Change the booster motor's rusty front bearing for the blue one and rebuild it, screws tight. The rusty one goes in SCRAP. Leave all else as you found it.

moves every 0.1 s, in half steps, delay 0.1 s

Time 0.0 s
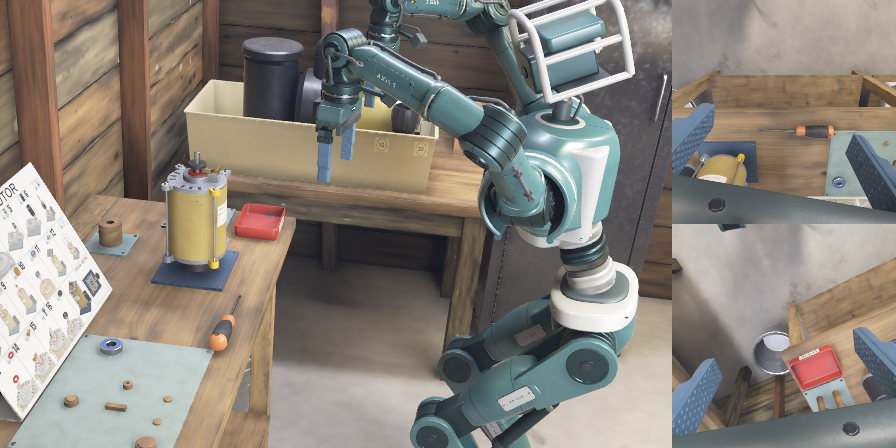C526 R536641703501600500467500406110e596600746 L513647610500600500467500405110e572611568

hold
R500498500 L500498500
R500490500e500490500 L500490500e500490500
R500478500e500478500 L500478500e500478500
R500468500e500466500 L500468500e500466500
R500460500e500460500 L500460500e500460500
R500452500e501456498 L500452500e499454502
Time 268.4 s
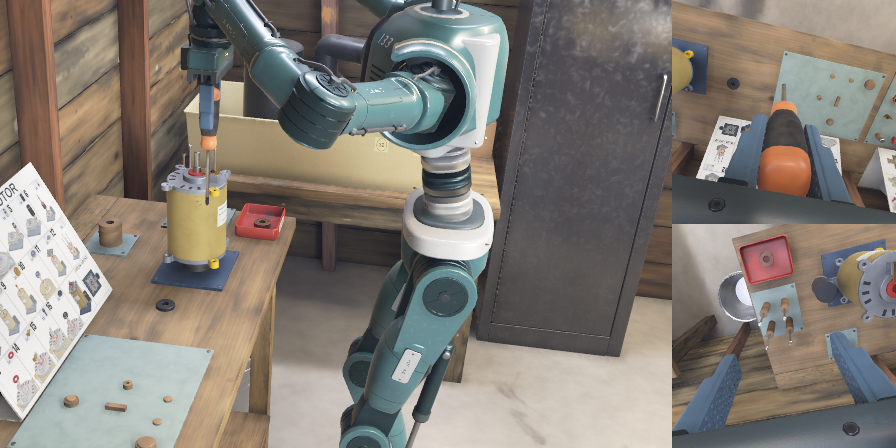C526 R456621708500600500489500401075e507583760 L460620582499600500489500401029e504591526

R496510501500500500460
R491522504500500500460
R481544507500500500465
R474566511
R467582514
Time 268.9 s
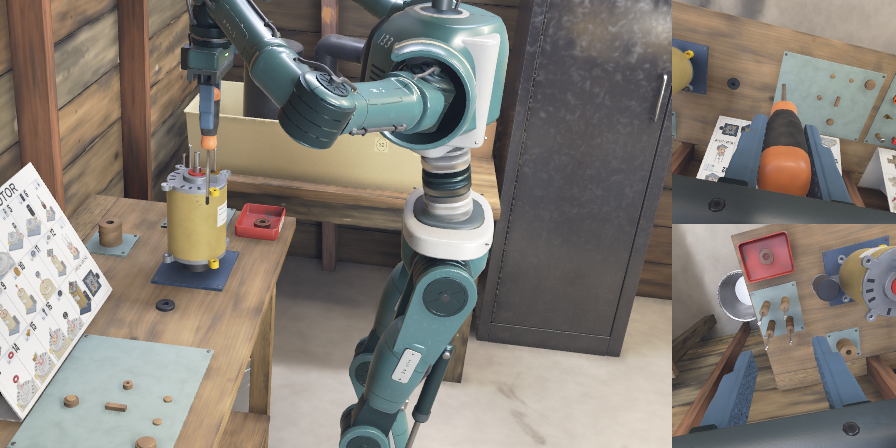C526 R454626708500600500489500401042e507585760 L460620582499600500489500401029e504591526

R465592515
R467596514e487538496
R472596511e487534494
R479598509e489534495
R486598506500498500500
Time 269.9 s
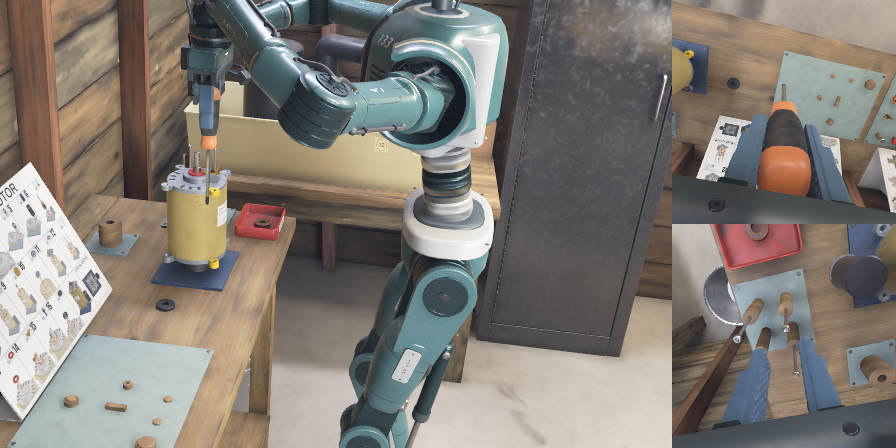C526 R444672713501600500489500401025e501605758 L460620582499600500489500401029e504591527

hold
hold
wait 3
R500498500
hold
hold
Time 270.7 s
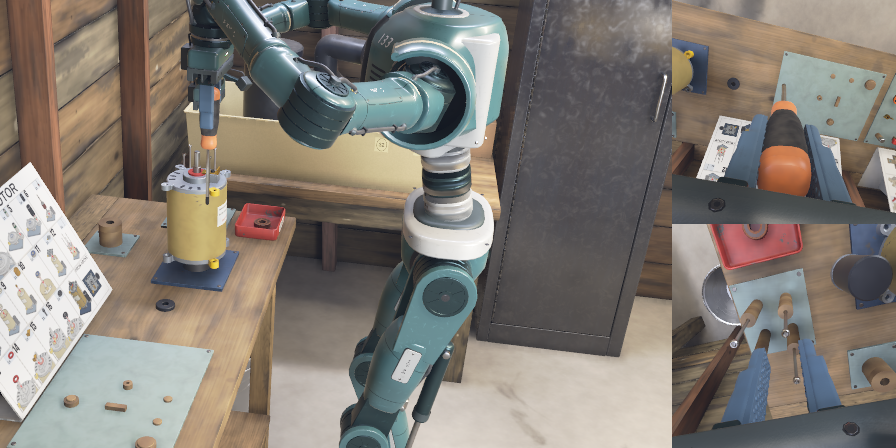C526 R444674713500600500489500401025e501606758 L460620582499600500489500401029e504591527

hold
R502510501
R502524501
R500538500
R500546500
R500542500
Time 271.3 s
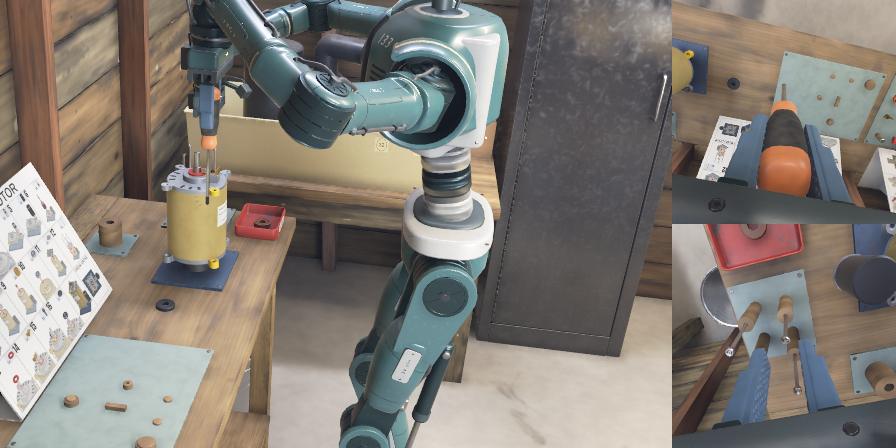C526 R444680713500600500489500401025e501608757 L460620582499600500489500401029e504591527

R500530500
R500516500
hold
hold
R501500498499500502475
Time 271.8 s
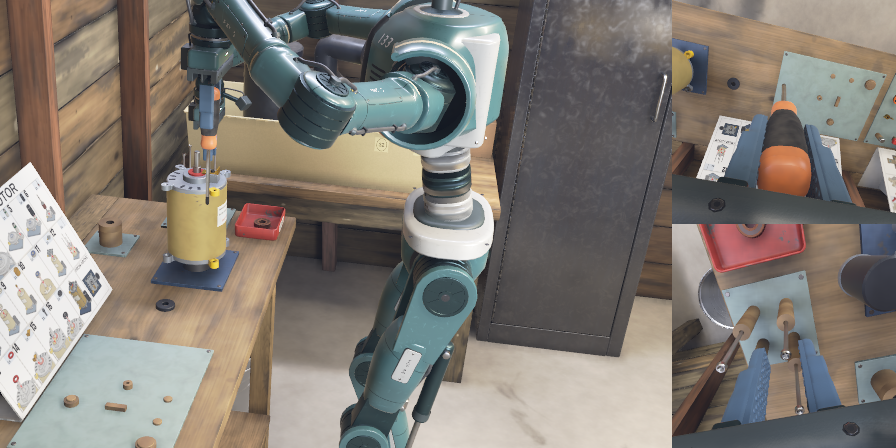C526 R444685713500600500489500401025e501611757 L460620582499600500489500401029e504591527

hold
R500500500500500500500
hold
hold
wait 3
R500488500e501486502
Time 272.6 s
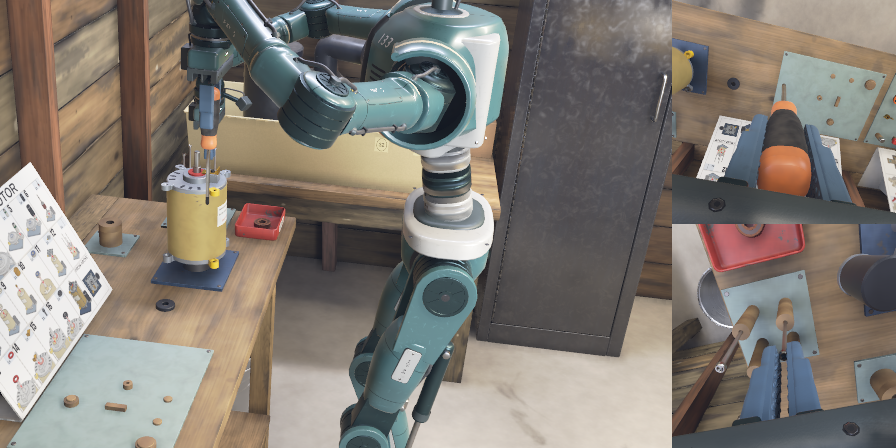C526 R444685712500600500489500401007e501611757 L460620582499600500489500401029e504591527

R500472500
R500446500
R500424500
R500404500
R499396502
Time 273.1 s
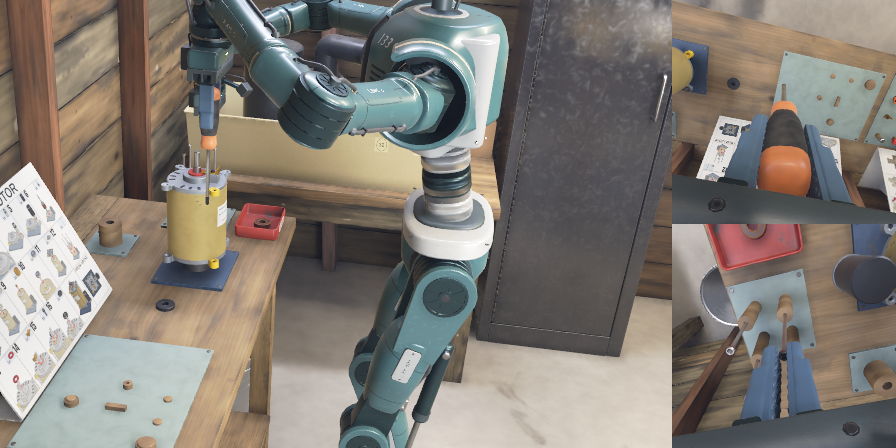C526 R444675712500600500489500401007e501606758 L460620582499600500489500401029e504591527

R500394500e504452501
R501394498e501450496
R501394498e502452494
R500394500e500456492
R499394498e497454487
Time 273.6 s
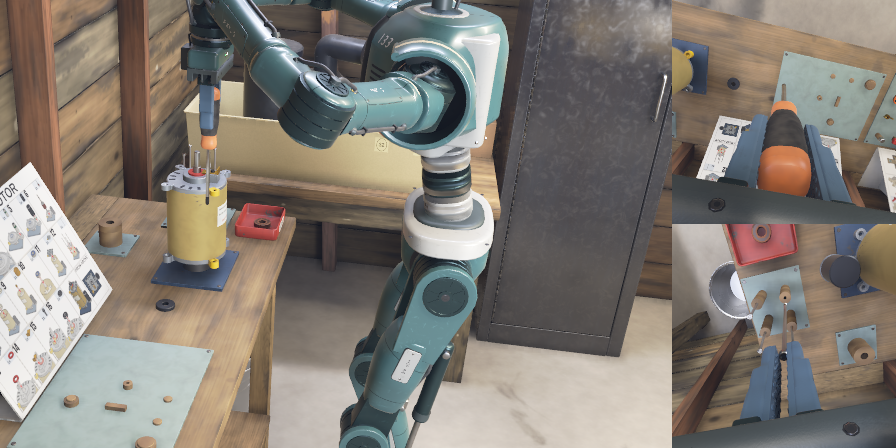C526 R444647712500600500489500401007e503594758 L460620582499600500489500401029e504591527

R497398489
R492414462
R486436434
R481466412
R478488400
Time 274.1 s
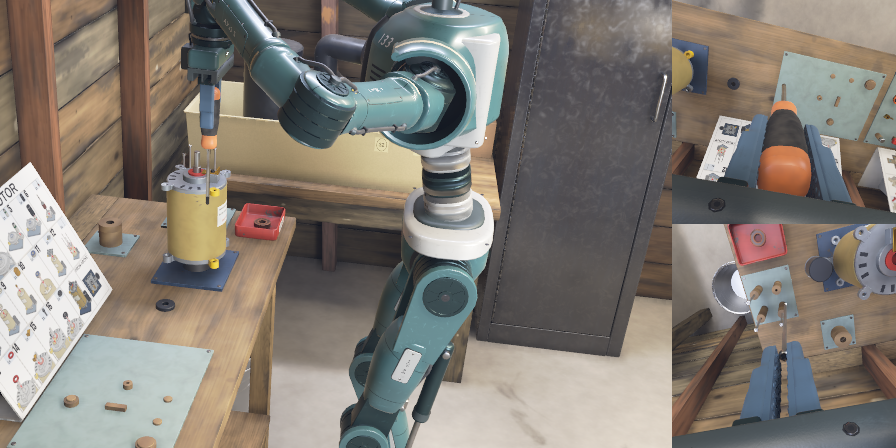C526 R442623705500600500490500401007e499584751 L460620582499600500489500401029e504591527

R477500396e457486423
R477502396
R477500396
R477500396
R477500396
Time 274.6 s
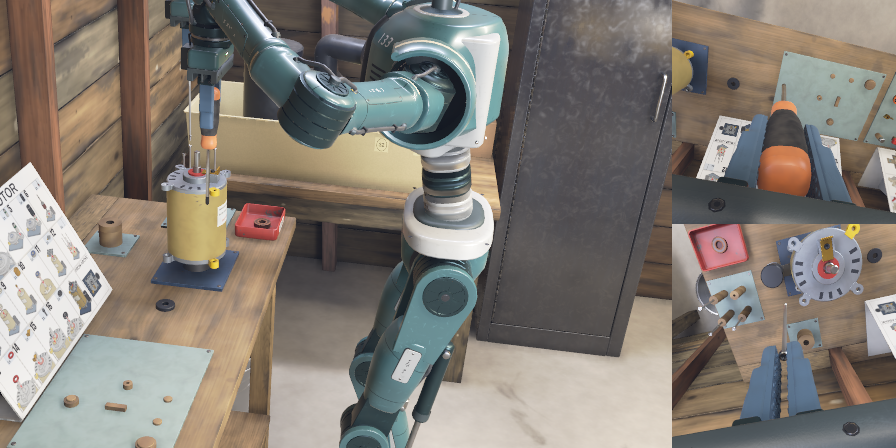C526 R437622678501600500490500401007e488581730 L460620582499600500489500401029e504591527

R479502398501500502500
R479504405e490498404
R482508416e496500412
R489512445
R494516471
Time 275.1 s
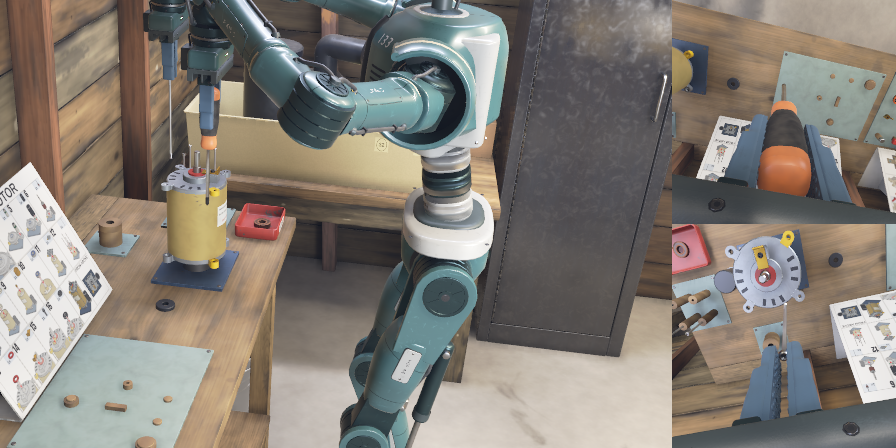C526 R432623652500600500490500401007e484581704 L460620582499600500489500401029e504591527

R496512491
R499504498
hold
hold
R500510500
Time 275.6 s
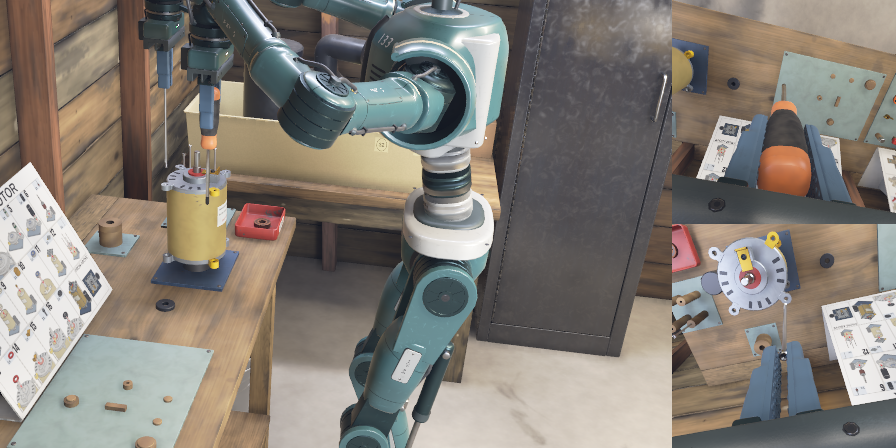C526 R431625649500600500490500401007e484582700 L460620582499600500489500401029e504591527

R500522500
R500530500
R500532500
R500528500
R502524501
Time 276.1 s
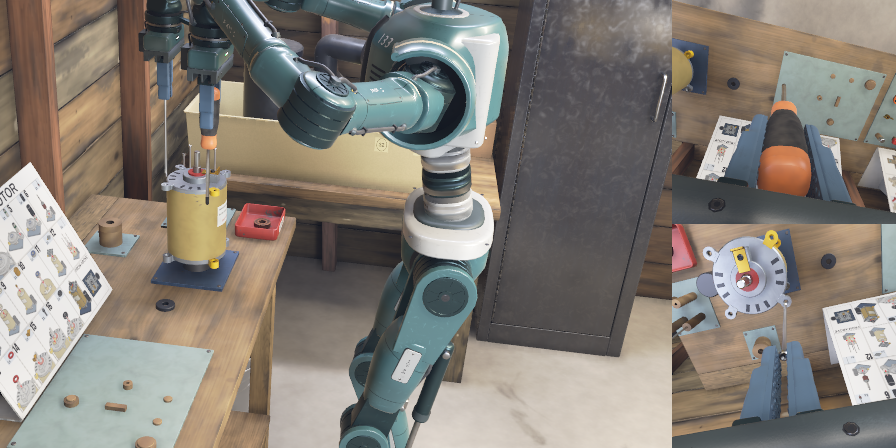C526 R431631648500600500490500401007e483585701 L460620582499600500489500401029e504591527

R502518501
R500514500
hold
hold
hold
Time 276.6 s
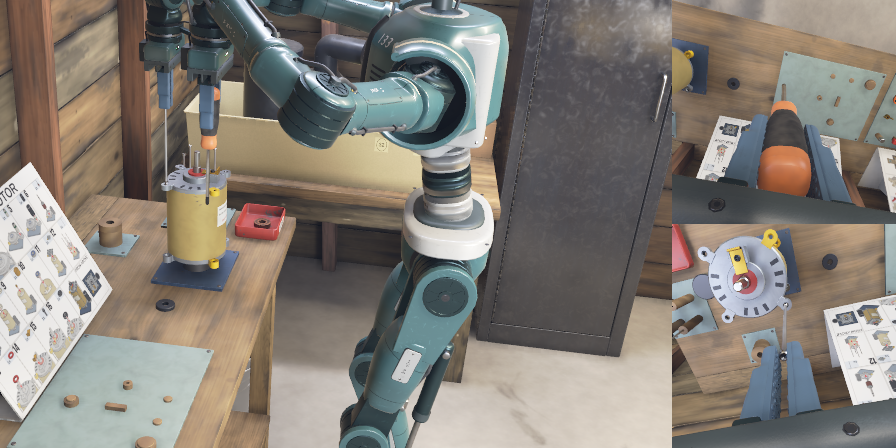C526 R431635648500600500489500401007e482588702 L460620582499600500489500401029e504591527

R500508500
R500520500
R500540500
R500554500e496522507
R500564500e496526507
R500562500e496526505
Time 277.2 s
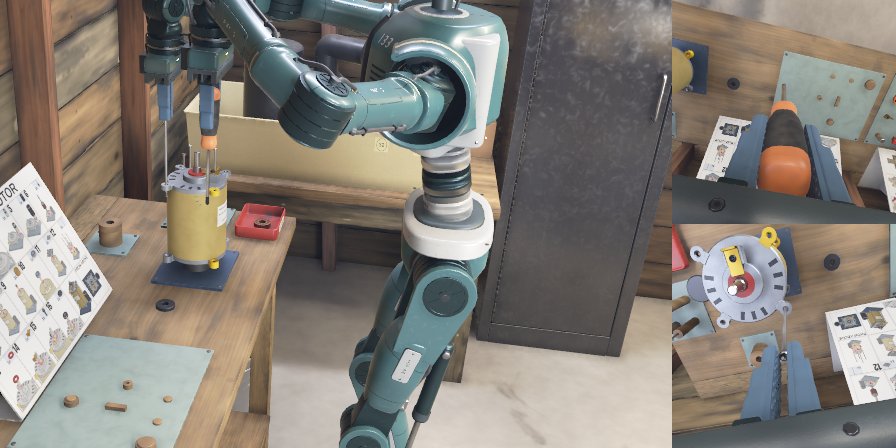C526 R431643648500600500489500401007e481591703 L460620582499600500489500401029e504591527

R500546500
R500528500
hold
R500504500
hold
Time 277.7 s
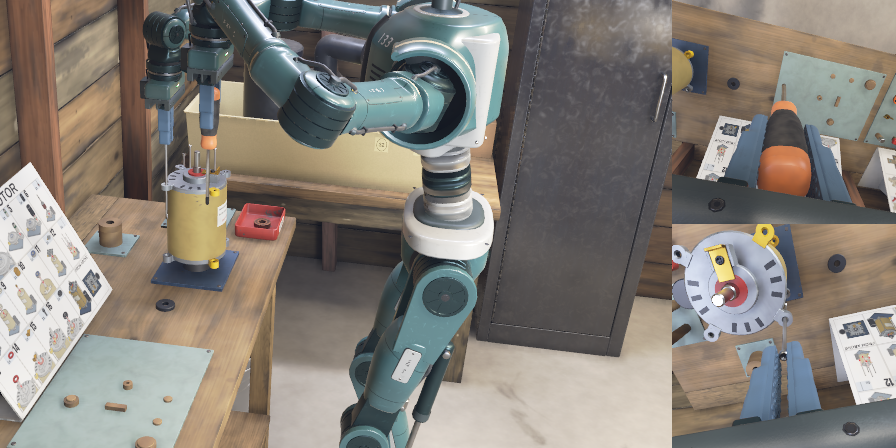C526 R431653648500600500489500401007e481596704 L460620582499600500489500401029e504591526

hold
R500504500
R500512500
R499526502
R500538500
R502556501
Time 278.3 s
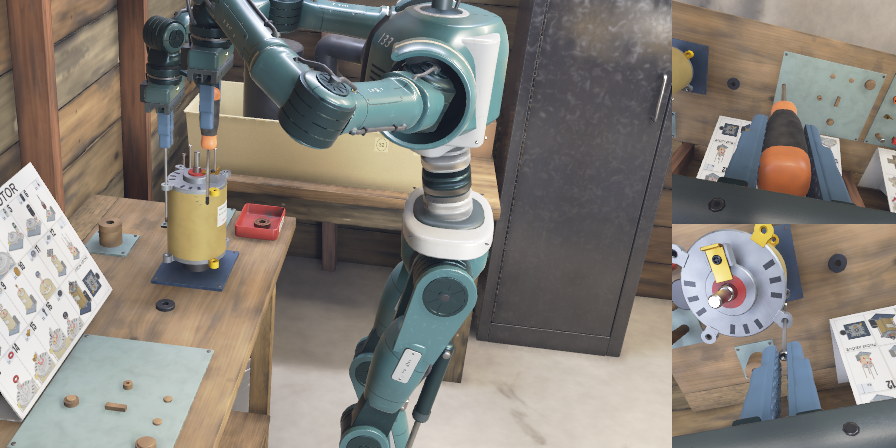C526 R431656648500600500489500401007e481597704 L460620582499600500489500401029e504591526

R500570500
R500568500
R500556500
R500540500
R500528500e502506499
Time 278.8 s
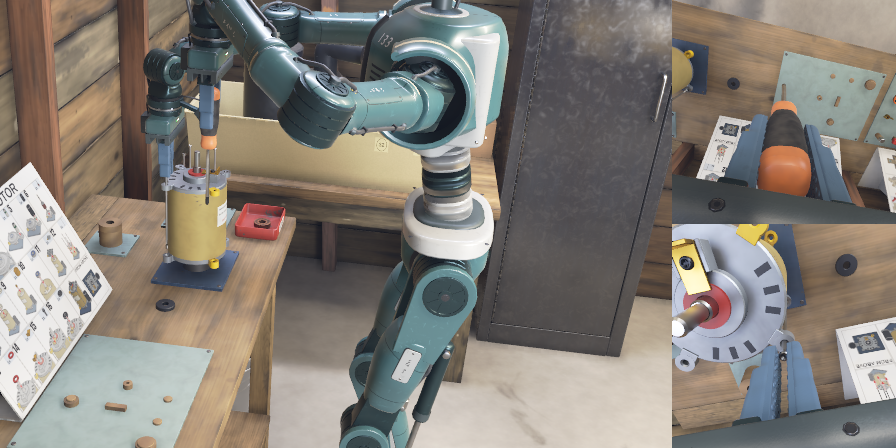C526 R431672648500600500489500401007e480606703 L460620582499600500489500401029e504591526

R500514500499508502500
R500508500499516502500
R500508500500526500500
R500508500501532498500
R500508500500530500500
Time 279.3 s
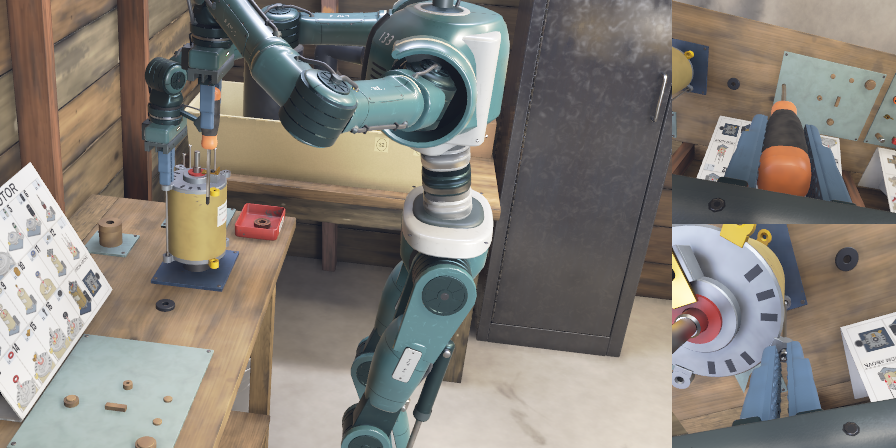C526 R431675648499600500479500402007e480607703 L461620582499600500489500401029e504591526

R500506500500524500500
R500502500
R500498500
R500496500
hold
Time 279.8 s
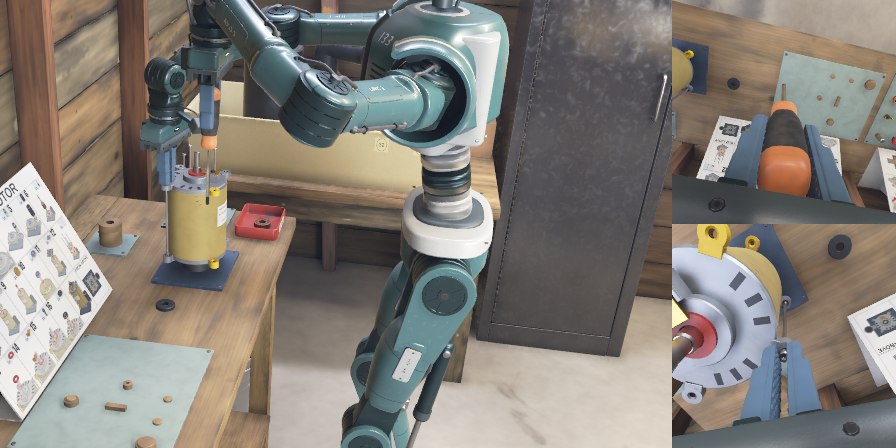C526 R431675648500600500463500407007e480607703 L460620582499600500489500401029e504591526

hold
R500496500500502500518
hold
hold
hold
hold
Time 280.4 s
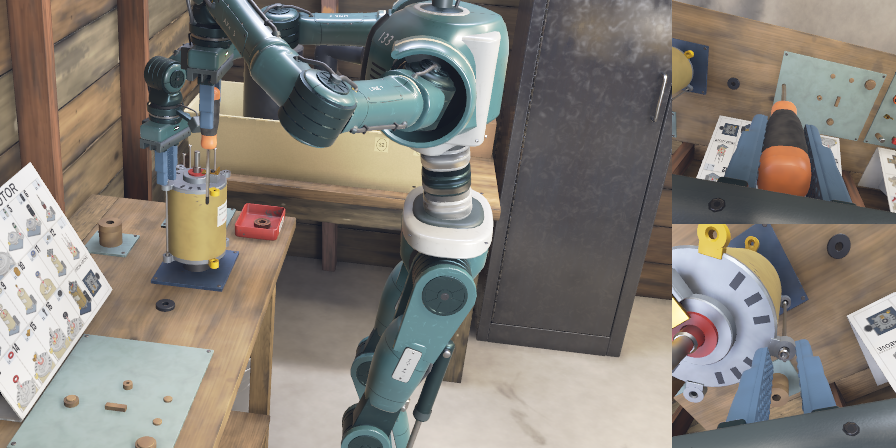C526 R431674648500600500462500408025e480607703 L460620582499600500489500401029e504591526

hold
R500494500
R500482500
R500458500
R500430500
R503414513500498500500e503450519
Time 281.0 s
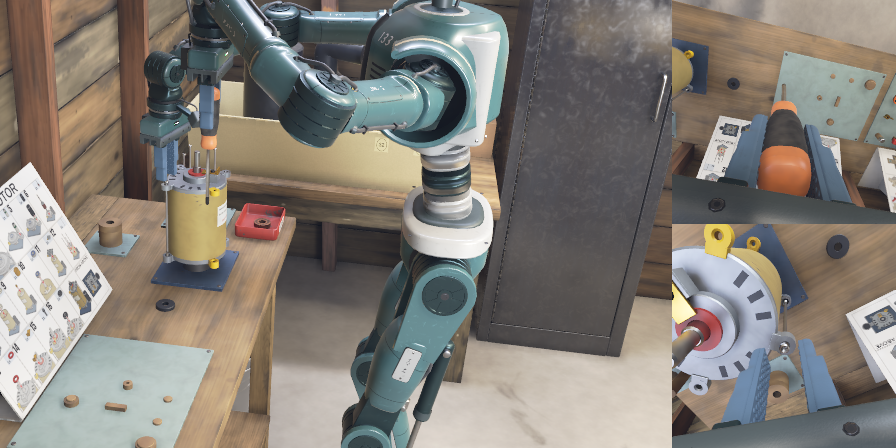C526 R431670648500600500462500408025e480605704 L460620582499600500489500401029e504591526

R509414536500496500500e505446541
R513434566500494500500e510458569
R518464590499492498500e516474592
R520492605499490498500
R521500610501488498500
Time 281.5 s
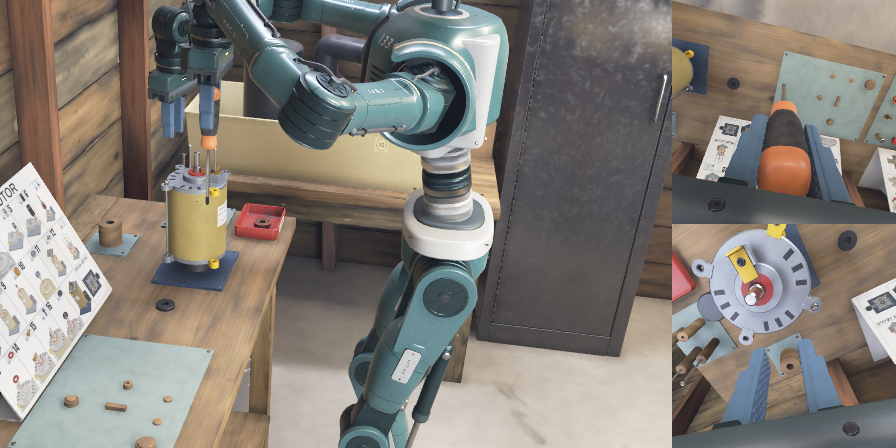C526 R433652661499600500466500406025e482594718 L460620582499600500489500401029e504591527

R521500608501488498500
R521500608501488498500
R523502608501488498500e544500585
R523502610501490498500e548500580
R521500610500490500500e552500575
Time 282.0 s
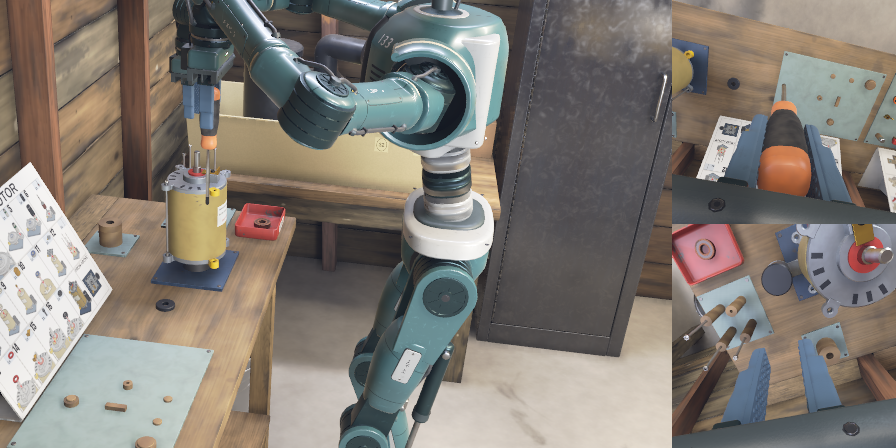C526 R439652690500600500477500403025e491594743 L460620582499600500489500401029e504591526

R521500608500488500500e555502570
R521504608501488498500e553504561
R522514606501490498500
R517538586501492498500
R511574555500494500500
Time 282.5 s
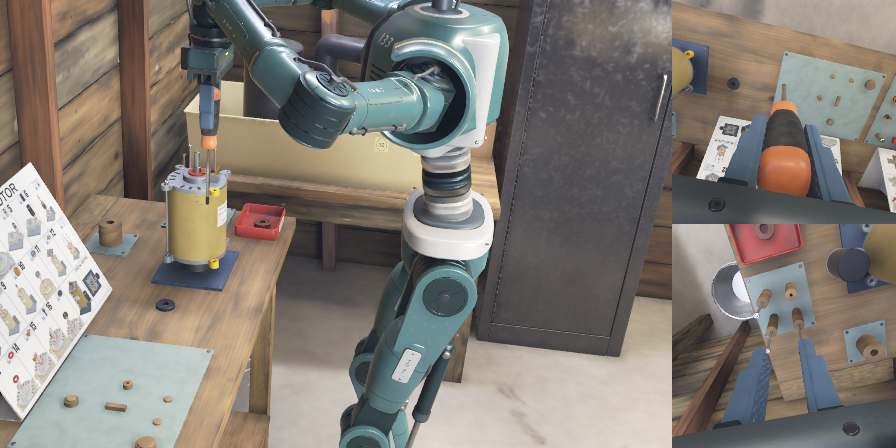C526 R444653718500600500486500401025e505595761 L460620582499600500489500401029e504591526

R505598526
R502604509
R499592502e490530493
R500574500
R500554500
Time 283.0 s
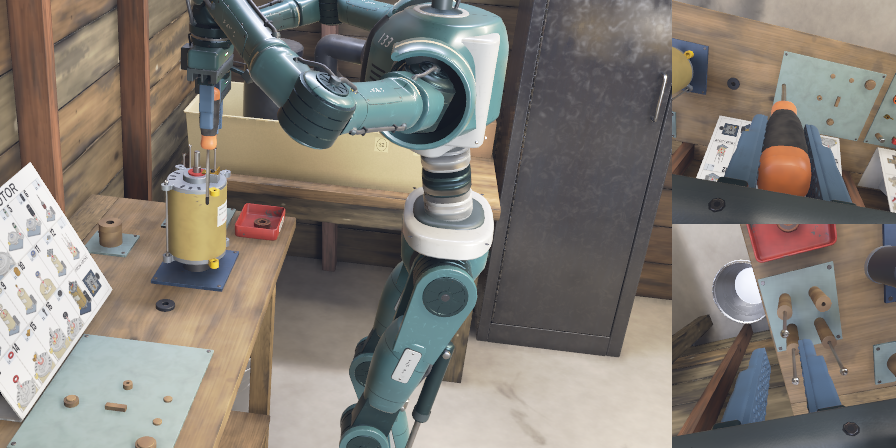C526 R445676726500600500489500401025e508605764 L460620582499600500489500401029e504591526

R500540500
R500524500
R500510500
hold
hold
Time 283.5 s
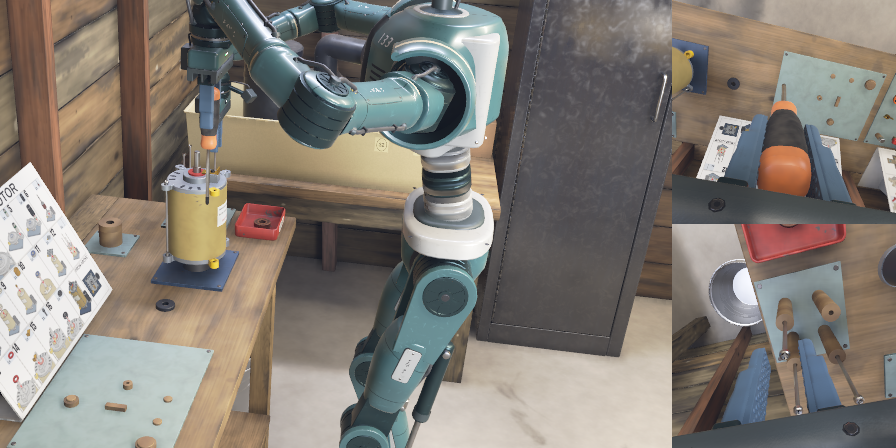C526 R445685726500600500489500401025e507609763 L460620582499600500489500401029e504591526

R500500500500500500475
hold
hold
hold
hold
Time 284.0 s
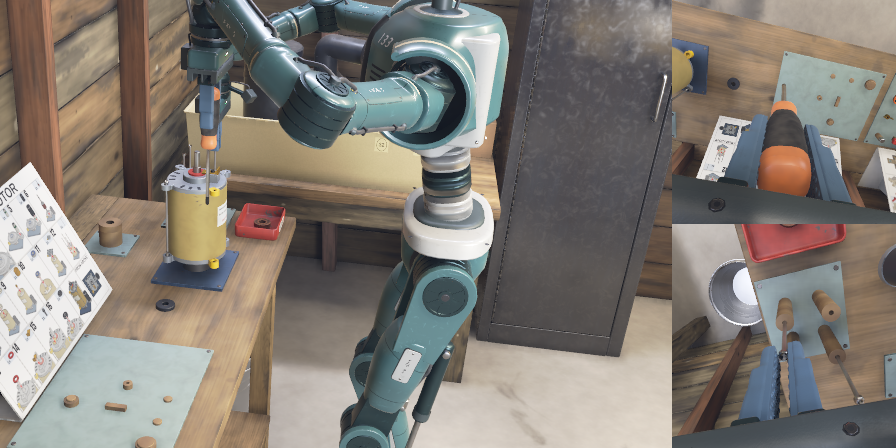C526 R445685726500600500489500401008e507609763 L460620582499600500489500401029e504591526

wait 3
R500488500
R500472500
R500444500
R500420500
R500402500
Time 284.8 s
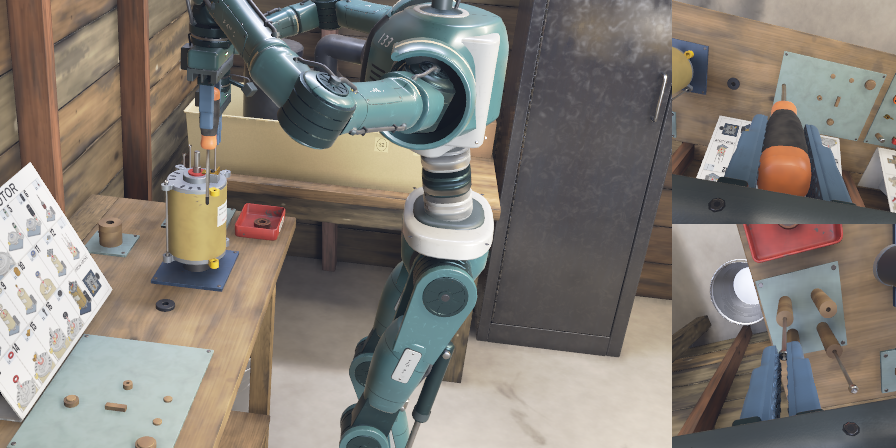C526 R445679726500600500489500401007e508606764 L460620582499600500489500401029e504591526

R500394500501500498500e504452501
R500390500
R501390498
R500392500
R498392499
